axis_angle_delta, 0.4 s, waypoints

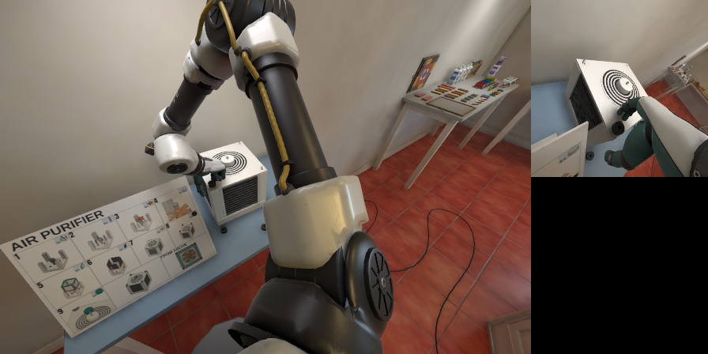R 400 -428 225, 0 0 -100, 3 -100 0, 67, tips 15 8 124, 24 91 124, 7 87 125, -10 42 60, -22 40 55. Base. Head -64 42. Camera 43 -80 703, 30 -66 -68, -90 -44 3

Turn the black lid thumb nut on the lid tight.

position: -0.5 0.5 0.1; rotation: 0.00 -0.03 1.00 17.5; gripper: 7.0; thumb: 0.0 -0.3 0.0; index: 0.0 -0.2 0.1; middle: 0.0 0.2 0.0; ring: 0.0 -0.1 0.4; little: 0.0 0.0 0.3
base: 0.0 0.0 0.0
head: 0.1 0.0
